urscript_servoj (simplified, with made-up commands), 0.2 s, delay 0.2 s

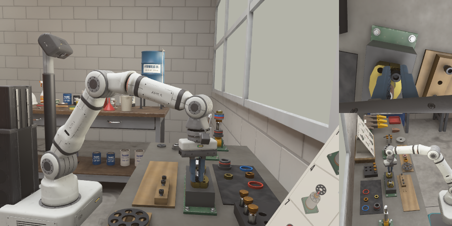R joints 16 30 75 0 75 52, 637 -165 95, 1 0 -100, -93 -37 -1, 15. Torso joints 277. Base. Camera 679 -957 397, -16 98 -13, 99 17 2
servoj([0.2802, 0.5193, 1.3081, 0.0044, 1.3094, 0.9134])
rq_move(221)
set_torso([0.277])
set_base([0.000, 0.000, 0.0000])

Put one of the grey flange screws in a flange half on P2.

servoj([0.2835, 0.5081, 1.3277, 0.0085, 1.3033, 1.7740])
rq_move(234)
set_base([0.000, 0.000, -0.0001])
